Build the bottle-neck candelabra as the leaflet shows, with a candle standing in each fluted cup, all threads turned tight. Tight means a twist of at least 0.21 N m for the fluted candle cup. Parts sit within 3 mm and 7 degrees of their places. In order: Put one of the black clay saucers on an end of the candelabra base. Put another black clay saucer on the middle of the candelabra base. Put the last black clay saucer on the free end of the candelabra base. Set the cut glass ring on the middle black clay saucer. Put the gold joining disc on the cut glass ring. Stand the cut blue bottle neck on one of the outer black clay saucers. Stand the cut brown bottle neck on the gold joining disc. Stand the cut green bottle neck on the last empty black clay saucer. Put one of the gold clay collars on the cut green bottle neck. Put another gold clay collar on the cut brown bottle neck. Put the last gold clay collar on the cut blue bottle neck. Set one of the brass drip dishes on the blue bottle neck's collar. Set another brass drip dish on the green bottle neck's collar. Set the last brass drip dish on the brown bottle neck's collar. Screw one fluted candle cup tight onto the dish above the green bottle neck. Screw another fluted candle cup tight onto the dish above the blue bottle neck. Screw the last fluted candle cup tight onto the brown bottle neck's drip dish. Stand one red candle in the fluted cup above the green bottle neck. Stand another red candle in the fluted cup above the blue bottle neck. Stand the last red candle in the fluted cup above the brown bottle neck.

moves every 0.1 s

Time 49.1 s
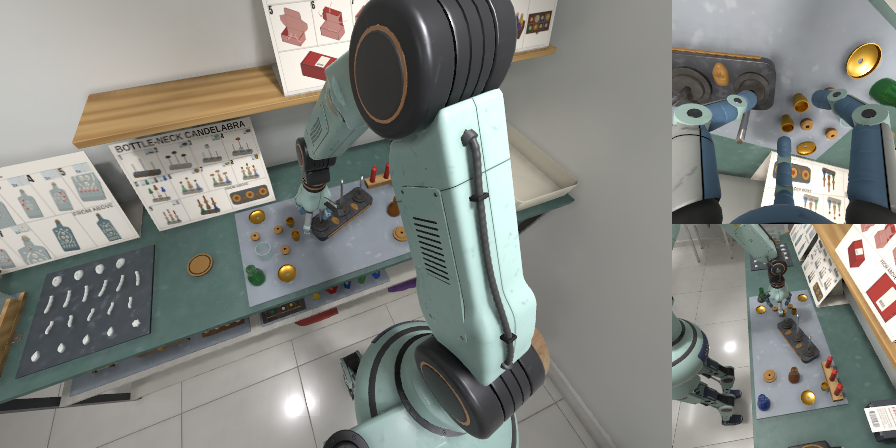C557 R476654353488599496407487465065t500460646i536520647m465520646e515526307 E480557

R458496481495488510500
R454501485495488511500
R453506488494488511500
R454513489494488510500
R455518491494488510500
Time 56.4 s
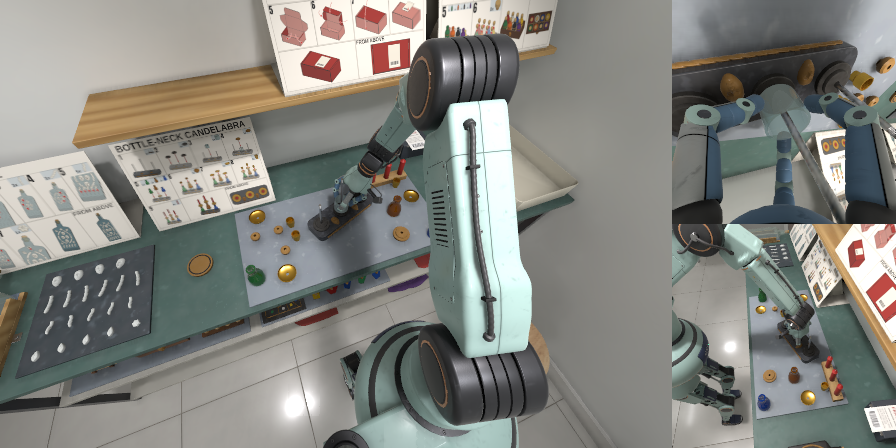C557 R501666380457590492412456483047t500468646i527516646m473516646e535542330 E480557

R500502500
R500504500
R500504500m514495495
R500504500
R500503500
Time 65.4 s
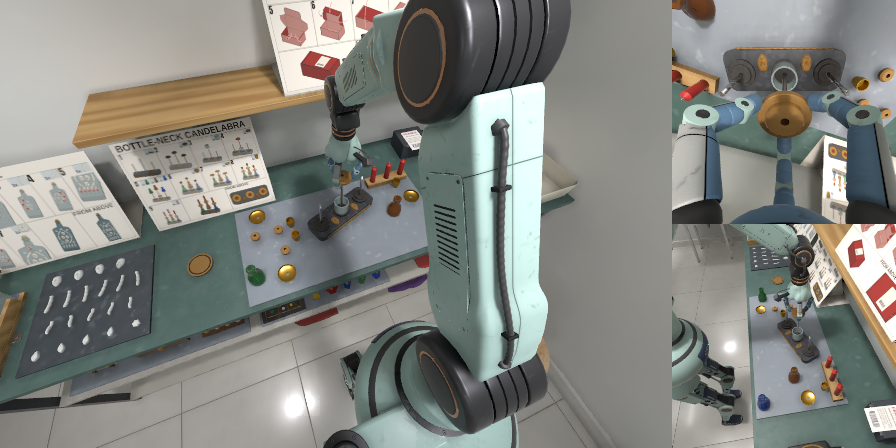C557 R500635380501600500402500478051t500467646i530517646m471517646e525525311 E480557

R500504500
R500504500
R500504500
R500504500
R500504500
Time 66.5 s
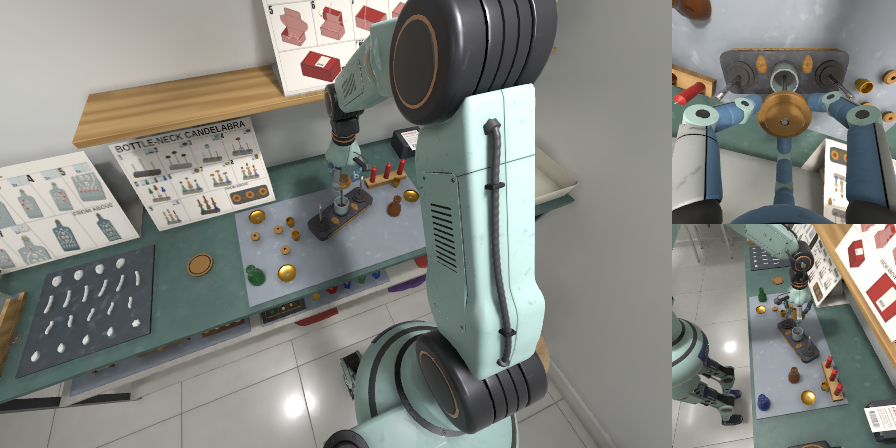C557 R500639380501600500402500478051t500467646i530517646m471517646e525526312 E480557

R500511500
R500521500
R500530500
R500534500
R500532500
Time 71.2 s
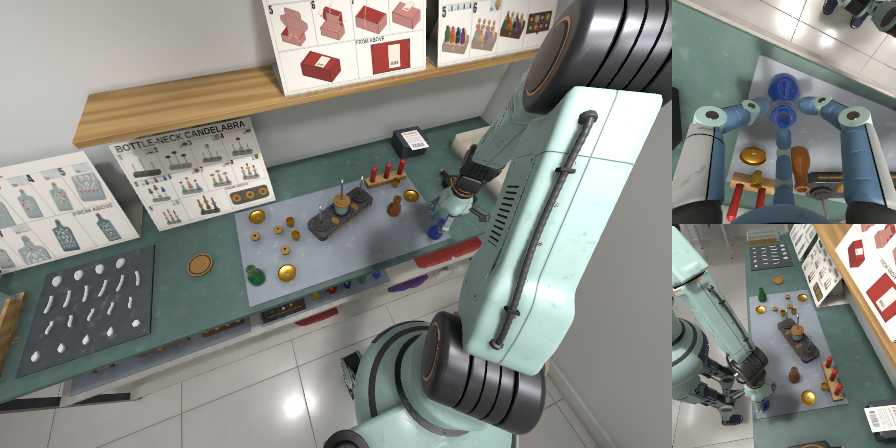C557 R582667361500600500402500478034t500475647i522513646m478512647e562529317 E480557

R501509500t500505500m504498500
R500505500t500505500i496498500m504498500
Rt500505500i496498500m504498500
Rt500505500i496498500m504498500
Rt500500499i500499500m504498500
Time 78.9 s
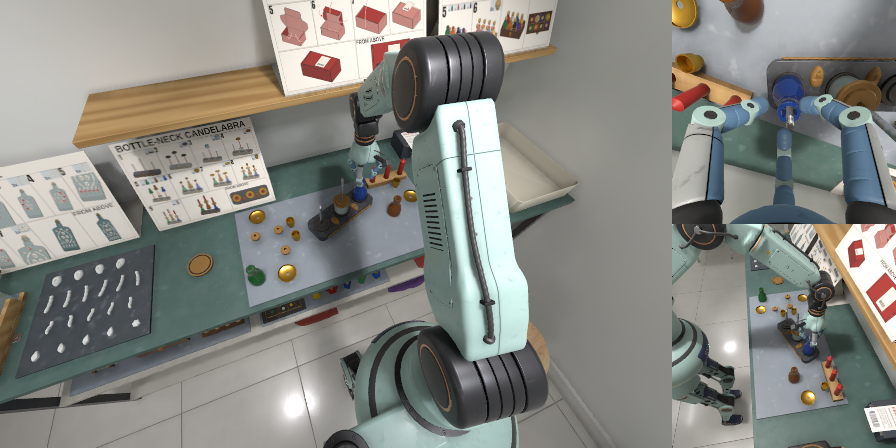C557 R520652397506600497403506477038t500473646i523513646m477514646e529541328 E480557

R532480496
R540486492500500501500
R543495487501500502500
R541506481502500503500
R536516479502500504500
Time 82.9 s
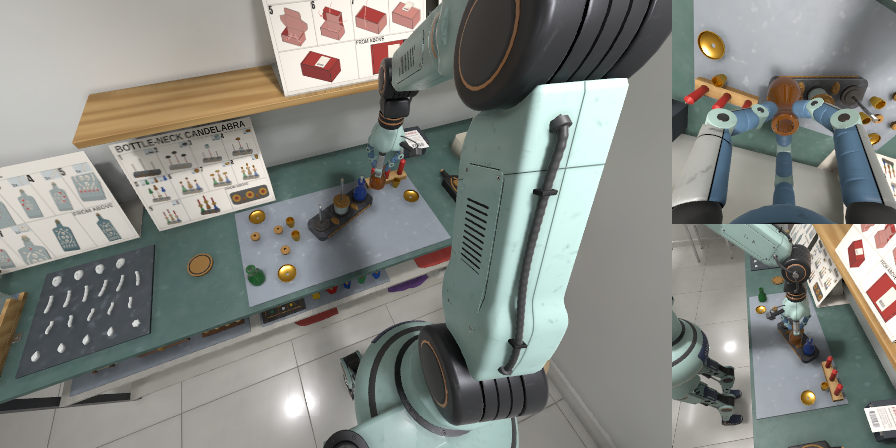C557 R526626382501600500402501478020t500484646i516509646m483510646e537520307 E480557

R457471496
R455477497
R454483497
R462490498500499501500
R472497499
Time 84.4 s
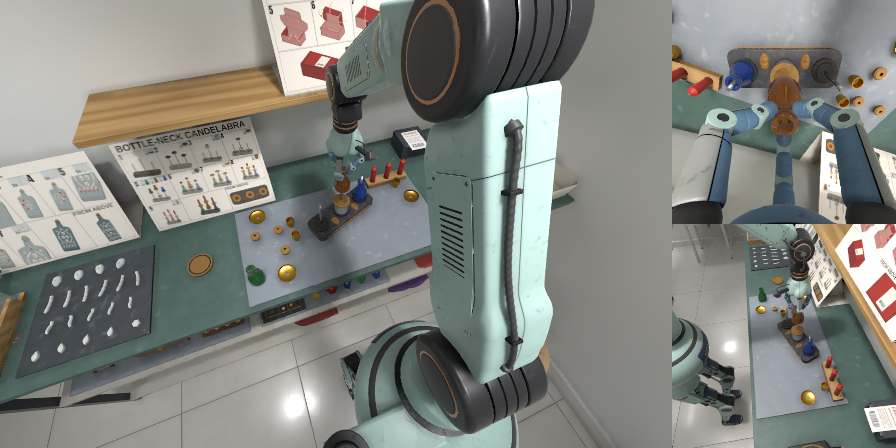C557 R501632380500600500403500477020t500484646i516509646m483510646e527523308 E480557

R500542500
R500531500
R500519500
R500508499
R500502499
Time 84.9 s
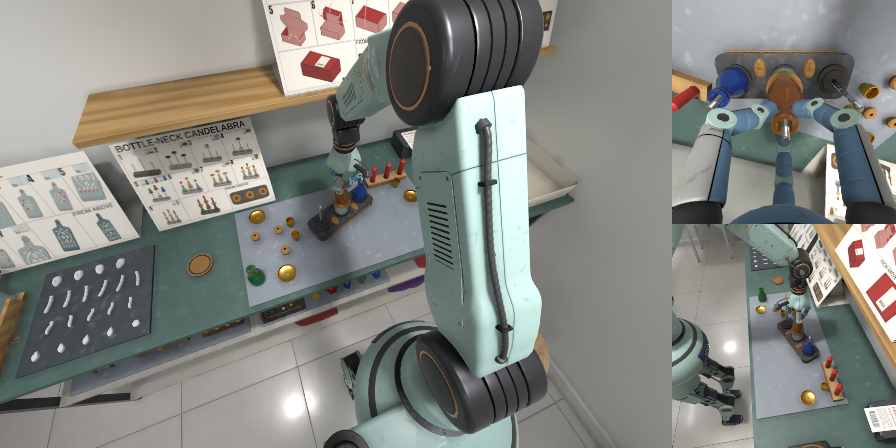C557 R501644380500600500403500477020t500484646i516509646m483510646e524528314 E480557

hold
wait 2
R500500501
R500501501
R500502500
R499503500
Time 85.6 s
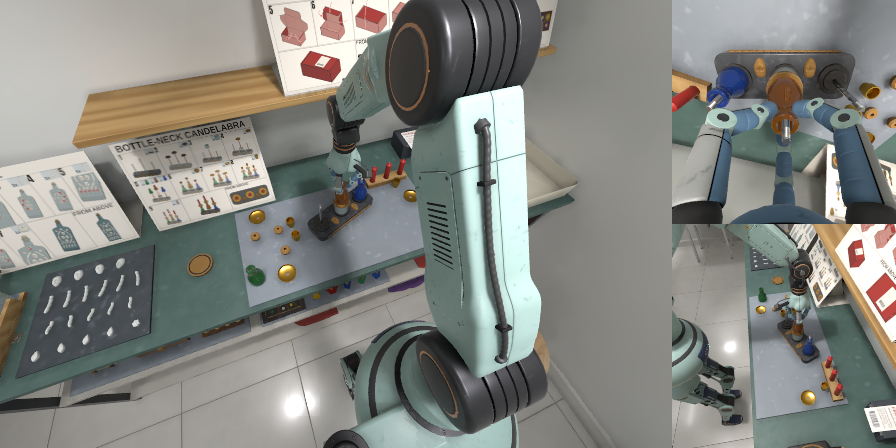C557 R500645380500600500403500477020t500484646i516509646m483510646e524528314 E480557

R499504500
R500504500
R501503500
R500503500
R500503500
R500500500
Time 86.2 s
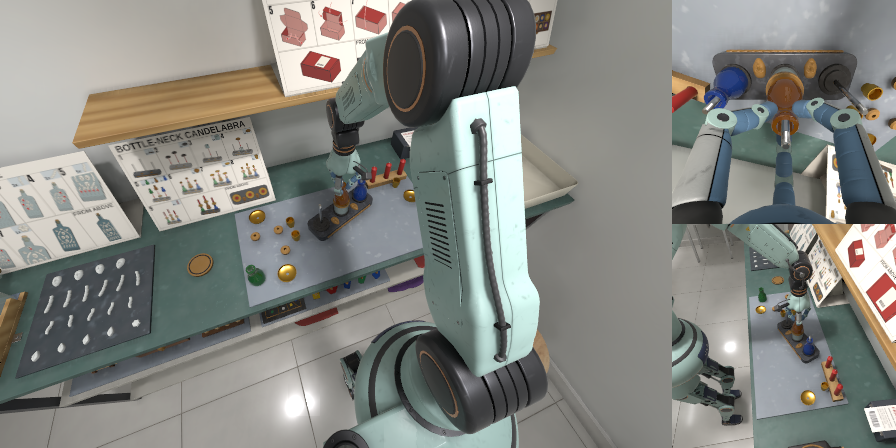C557 R500646380500600500403500477020t500484646i516509646m483510646e524529315 E480557

hold
R500500500
Rt500514494i480489489m520490489
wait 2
Rt500510496i486492493m514493493
Rt500503498i496498498m504498498
Rt500499500i501501500m499501500
Rt500497500i503501500m497501500
Rt500495500i504502500m496502500
hold
Rt500496500m499501500
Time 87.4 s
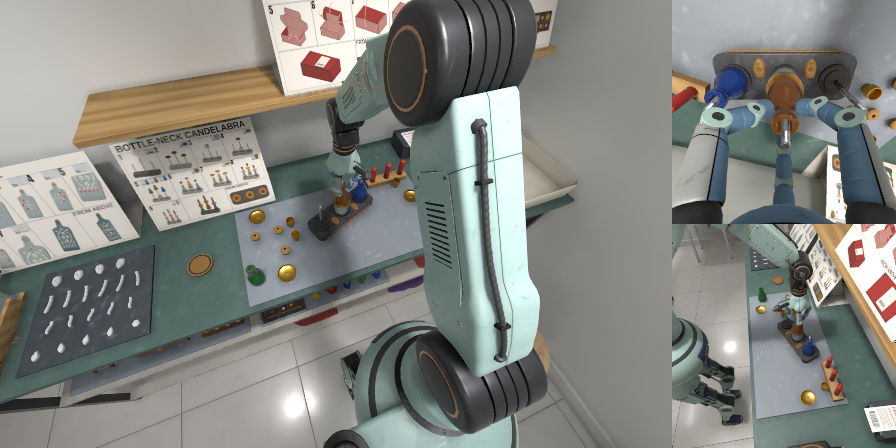C557 R500646380500600500403500477030t500478646i520512646m479512646e524529315 E480557

Rt500497500
R500499500t500496500i503501500m498501500
R500494500
R499486499i502501500
R497476496t500499500
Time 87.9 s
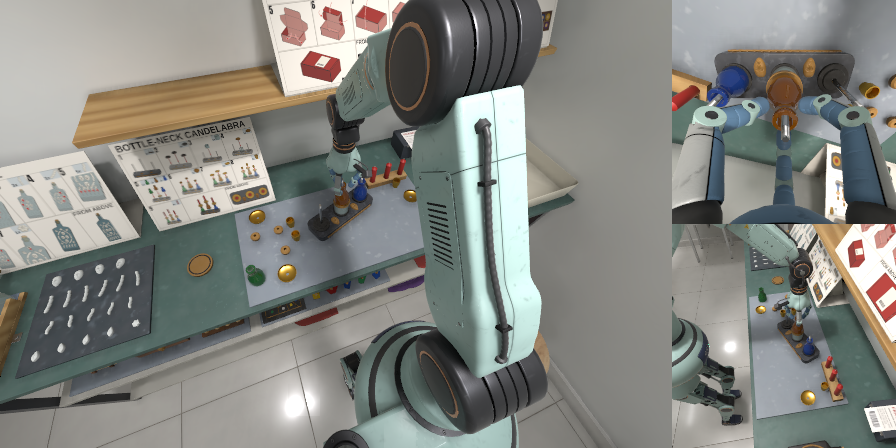C557 R500643380500600500403500477037t500474646i523513646m477513646e525528314 E480557

R494471491
R488474485
R482481478
R476491471
R470499466
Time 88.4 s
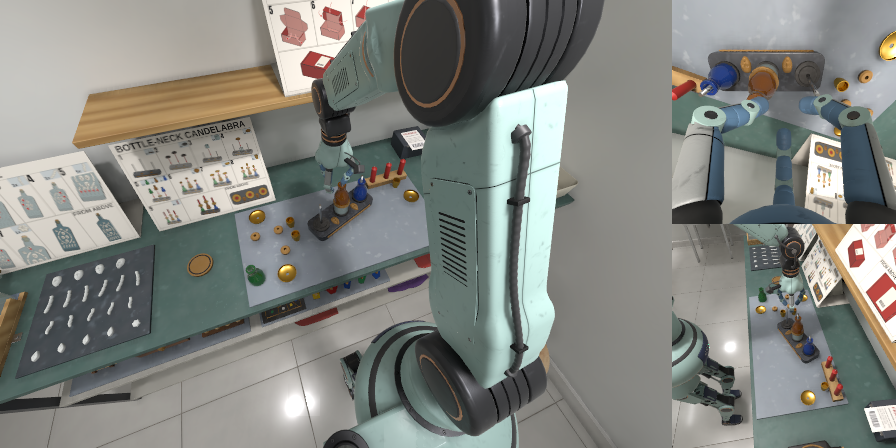C557 R492632370500600501403500477037t500473646i523513647m477513646e524520303 E480557

R465505465
R462510467499500500500
R460513470
R459515471
R460517471
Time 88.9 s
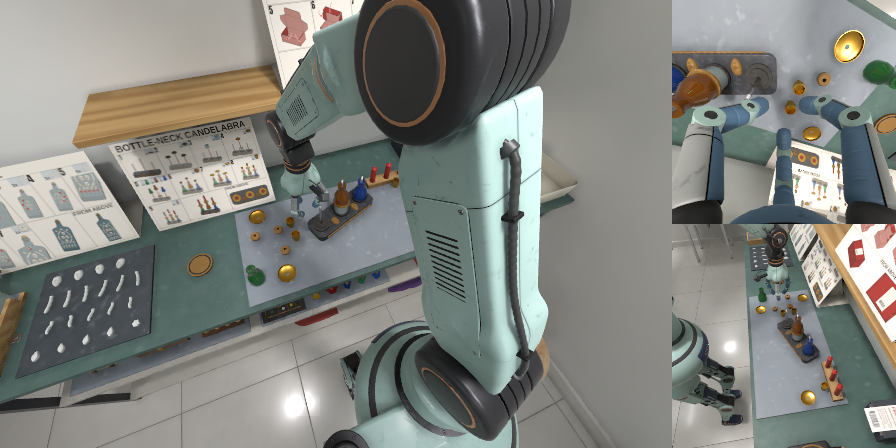C557 R472637352501600500403501478037t500473646i523513647m477513646e515520298 E480557

R461518470
R462518469
R464518468
R465519468499501500500
R465520468
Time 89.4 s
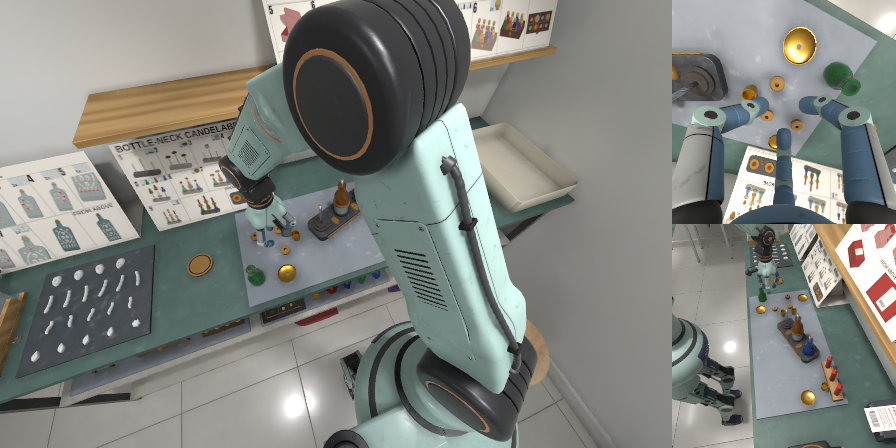C557 R451647335501600500402501478037t500473646i523513647m477513646e502525296 E480557

R465520468
R467520469
R472519473
R479517479
R488513488
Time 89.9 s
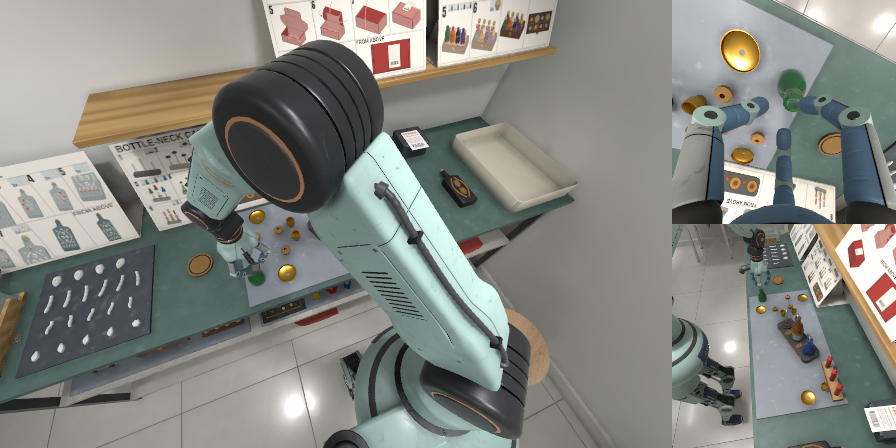C557 R435658319501600500402501478037t500473646i523513647m477513646e490532292 E480557

R495509496
R499505499500500501500
hold
hold
hold
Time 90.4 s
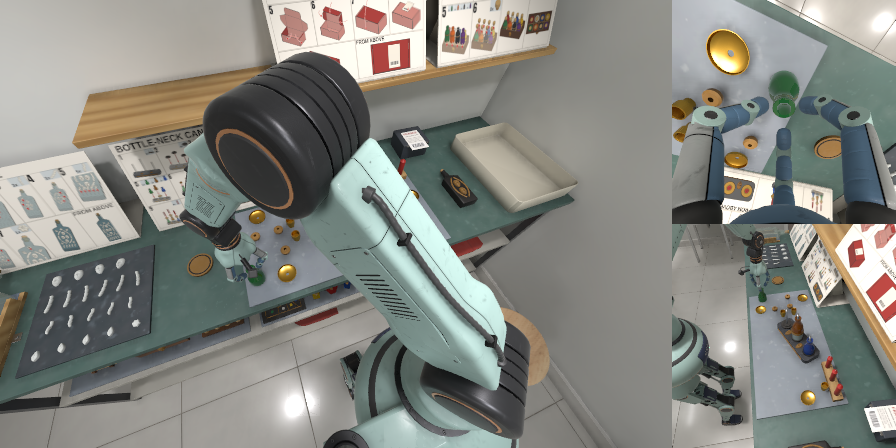C557 R434661318500600500402500478037t500473646i523513647m477513646e488533292 E480557

R500503501
R500507501
R500513500
R500517500t500504500i496498500m503498500
R500515500
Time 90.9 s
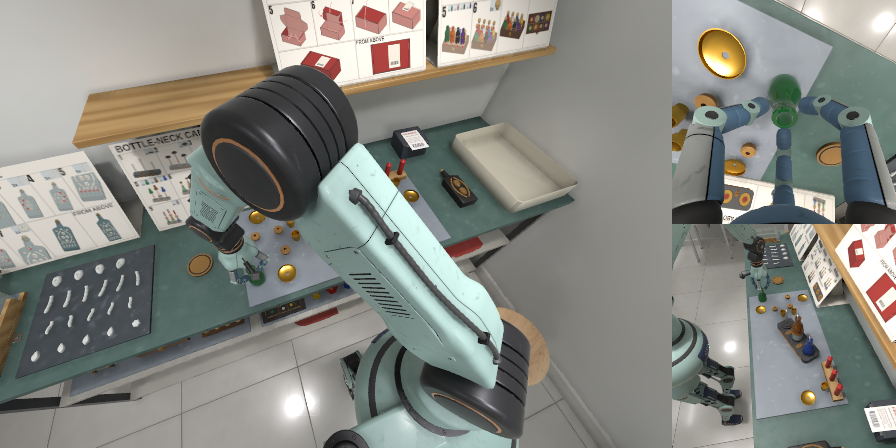C557 R434667318500600500402500478034t500475646i522512647m478512646e486536294 E480557

R499509500t500504500i496498500m503498500
R500504500t500504500i496498500m503498500
R500501500500499501500t500504500i496498500m503498500
Rt500504500i496498500m503498500
Rt500499500i498499500m504498500
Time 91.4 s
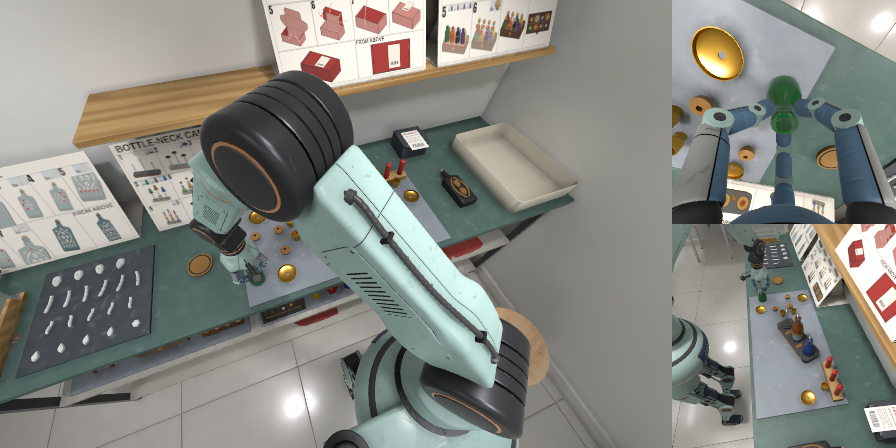C557 R434668318500600500403499478024t500480647i517510647m482510646e485538294 E480557

Rt500499500i500500499
Rt500504499i495497498m503499499
Rt500511496i488493494m510495495
Ri487492494m511494494
Rt500510495i486492493m513493493
Rt500511495i485491492
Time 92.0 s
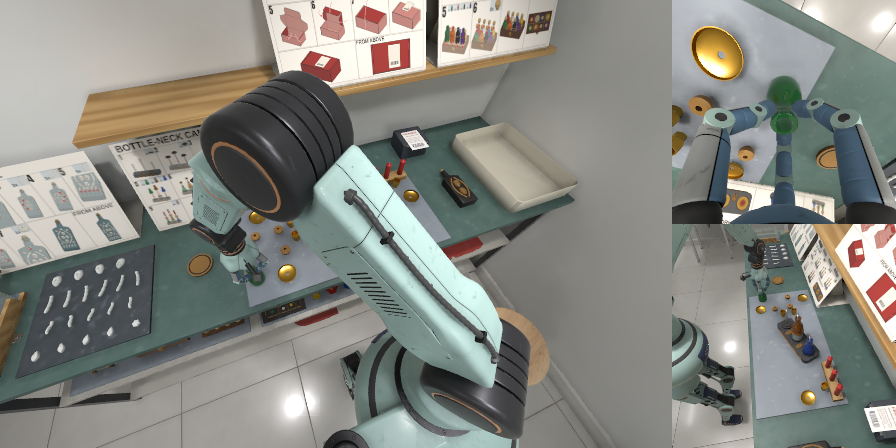C557 R434668318500600500403499478021t500481646i516509646m484509646e485538294 E480557

R500499500m513492493
R501495500
R503489502
R509480507
R516473512
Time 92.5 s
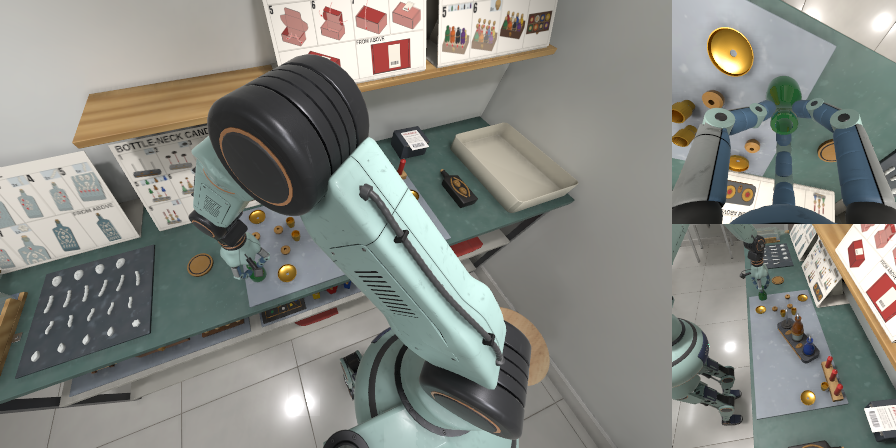C557 R437662320499600500403499478021t500482646i516509646m484509646e488534294 E480557

R522467518t500512494i483491491m515492491
R526465521t500514494i481490490m517491490
R527465524t500515493i480489488m519490489
R528467525500501499500
R529470527
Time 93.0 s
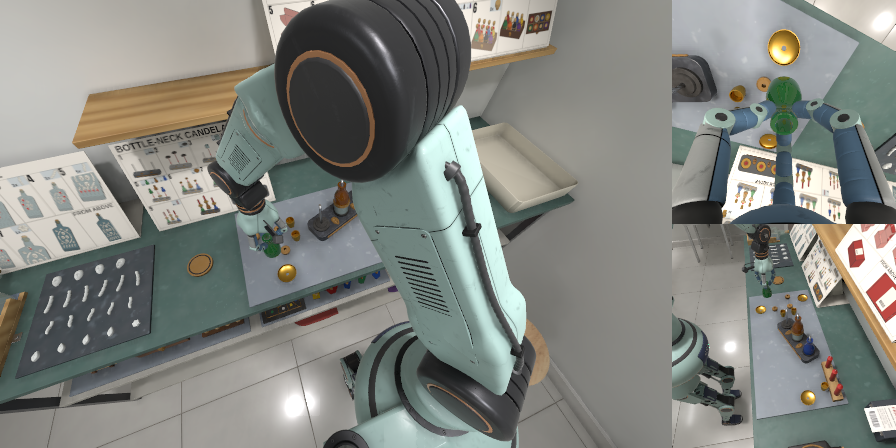C557 R451643333499600500402499478020t500482646i515510646m484509646e503523293 E480557

R531473530
R532478531
R533481532
R534484532
R535486533
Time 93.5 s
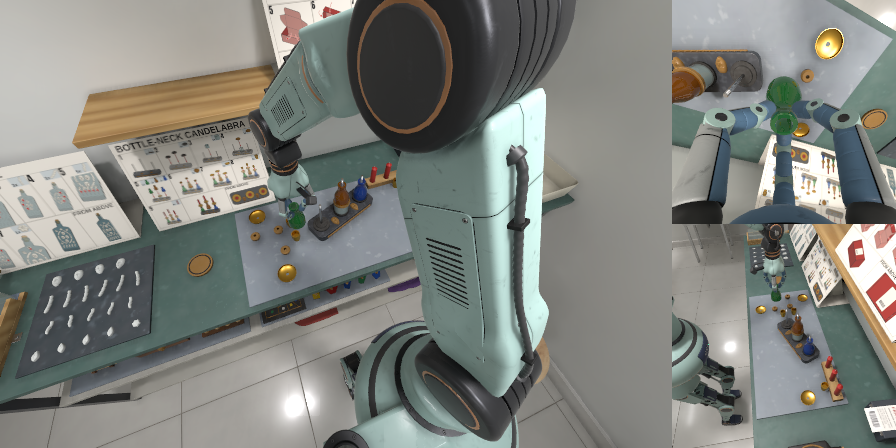C557 R469632350499600499402499478020t500482646i515510646m484509646e515519295 E480557

R534487532
R533490530
R527495524
R519499517
R510503509
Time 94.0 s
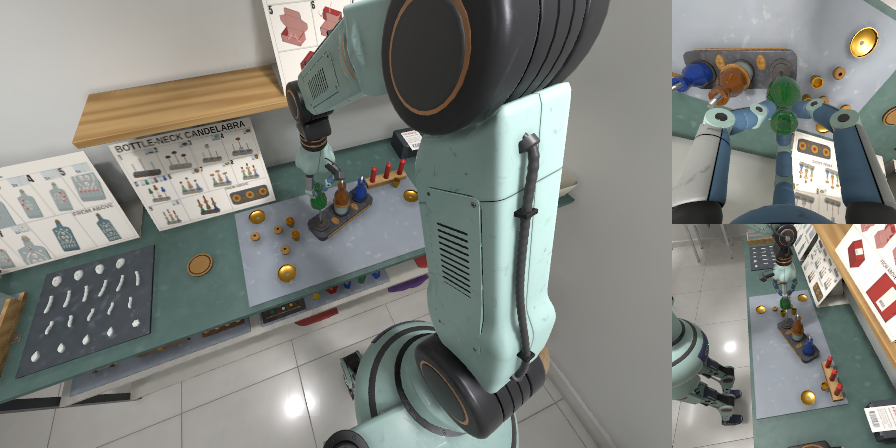C557 R483629364500600499402499478020t500482646i515510646m484509646e521519300 E480557

R504506503
hold
R499501500501500500500
hold
R500500500
R500501500
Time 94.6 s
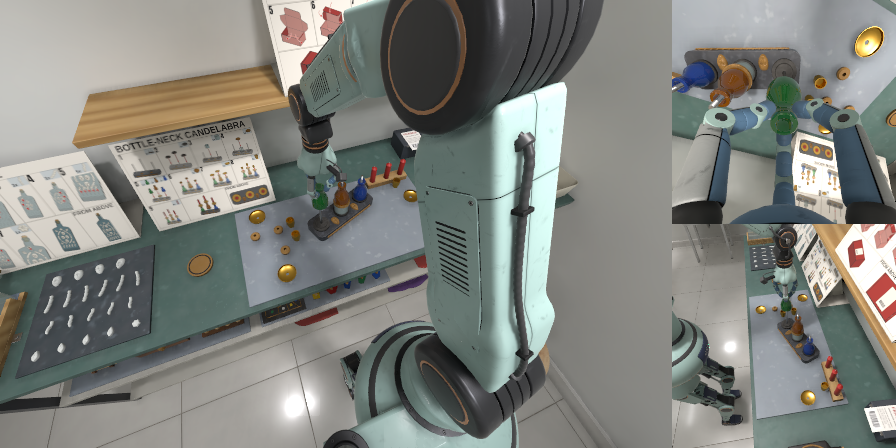C557 R483630364500600500402500478020t500482646i515510646m484509646e521519300 E480557

R500506501
R499514502
R499527502
R499539501
R500543500
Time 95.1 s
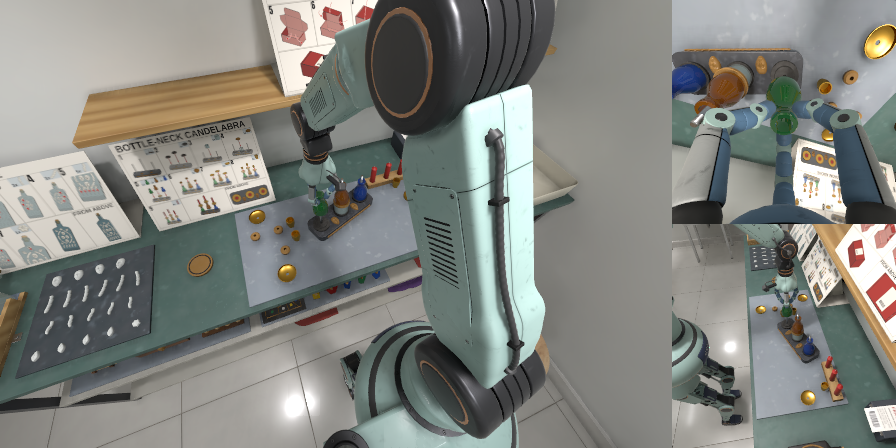C557 R483642365500600500402500478020t500482646i515510646m484509646e518524306 E480557

R500541500
R500531500
R500520499
R500508499
hold
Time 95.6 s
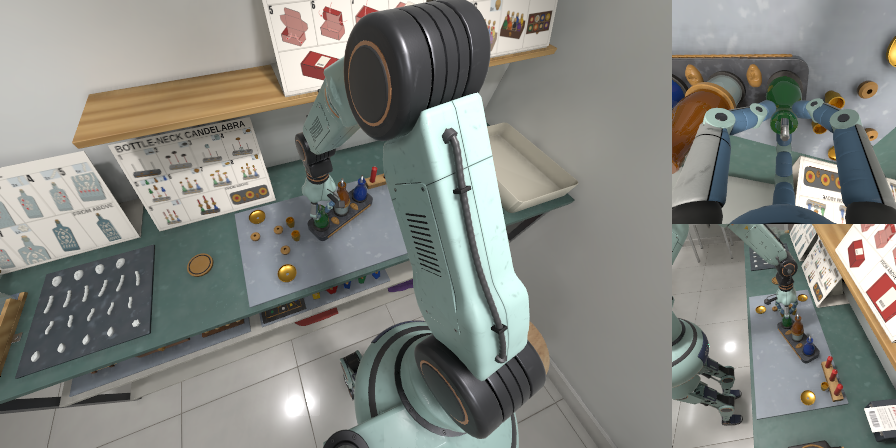C557 R483657364500600500402500478020t500482646i515510646m484509646e515530312 E480557

Ri479490488
hold
R500500501
hold
R501501500
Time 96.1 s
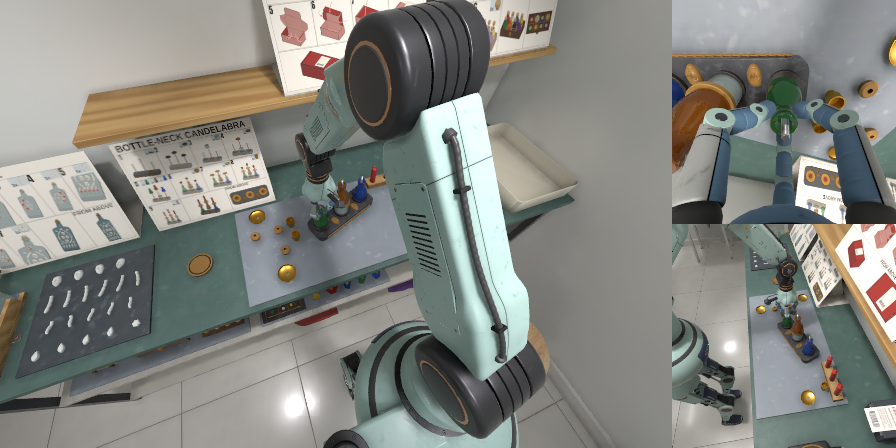C557 R483657365500600500402500478020t500482646i515510646m484509646e515530312 E480557

R501502500
R500503500
R500504501
R500504500
R500504500
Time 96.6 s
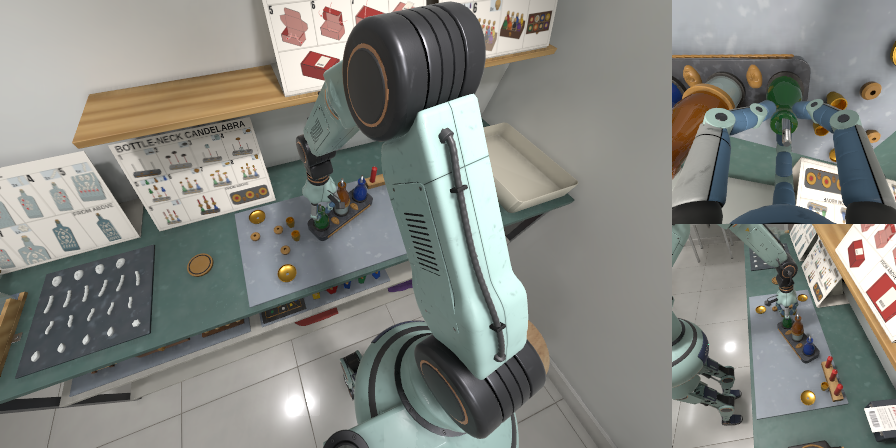C557 R483658365500600500402500478020t500482646i515510646m484509646e514531313 E480557

R500503500
R500500500
hold
hold
Rt499515492i480488488
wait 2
Rt499514493i481489489m517491490
Rt500507497i491494495m509495496
Rt500499500i500500501m500500501
Rt500498500i502501500m498501500
Rt500496500i504502500m497502500
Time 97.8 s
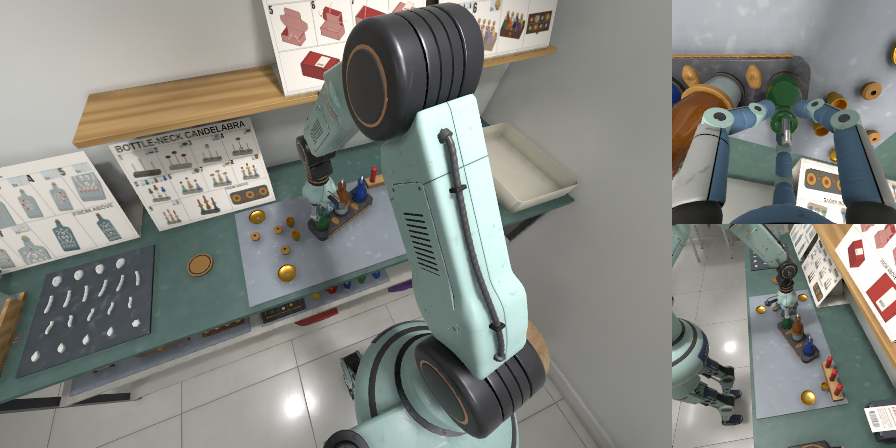C557 R483659365500600500402500478024t500480646i516511647m482510647e514531313 E480557

hold
hold
Rt500498500i502501500m499501500
Ri502500500m499501500
R500496500t500494500i506502500m495503500
R500490500m495503500
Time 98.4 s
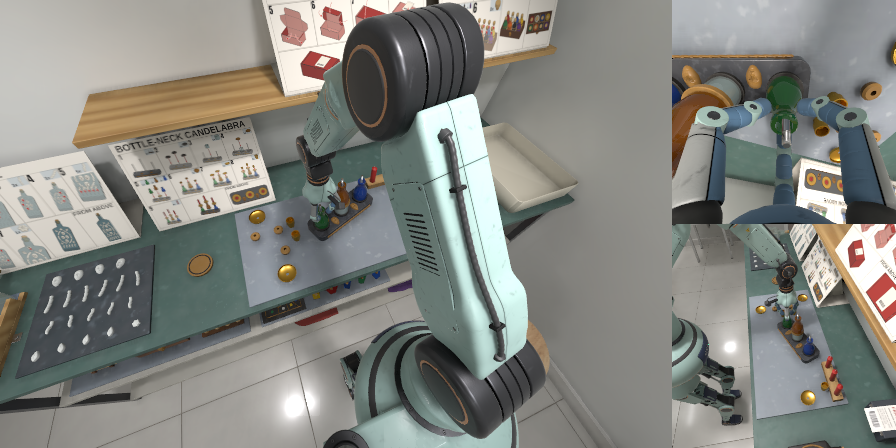C557 R483658365500600500402500478033t500475646i521513646m479512646e514531313 E480557

R499482497
R498475494
R496476489
R492483483
R485495477
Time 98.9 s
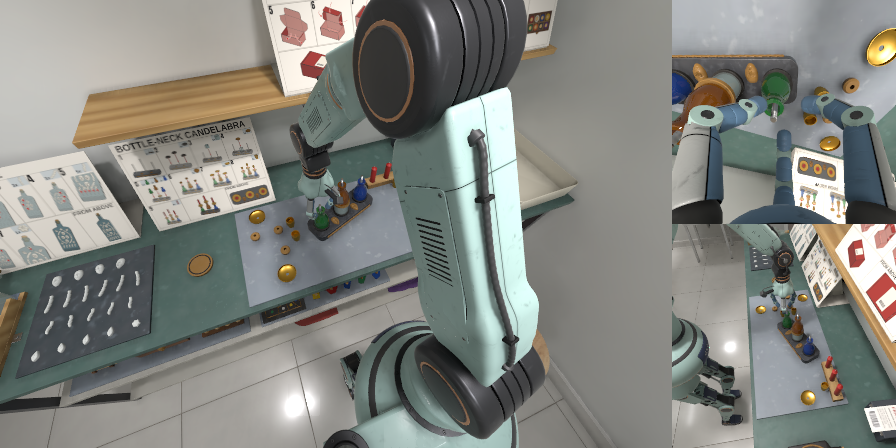C557 R481647360500600500402500478042t500471646i525515646m475515646e516524306 E480557

R476505473
R470514471
R466522473
R465529478
R466534484
